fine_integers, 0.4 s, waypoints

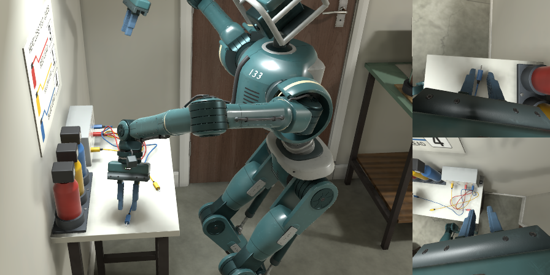R 431 -341 360, 38 7 -92, 17 -98 0, 27. L 525 194 54, 16 46 -87, 95 -32 1, 27. Base. Camera 645 1280 966, -25 -81 -53, -96 28 3
43098,-34084,36031,-30358,-2673,-6104,2674,52530,19393,5398,-22607,-16306,-5992,2675,0,0,0

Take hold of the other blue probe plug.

43117,-34076,36019,-30359,-2673,-6100,2674,52595,19465,1609,-22616,-16260,-5981,2675,12,-5,-1
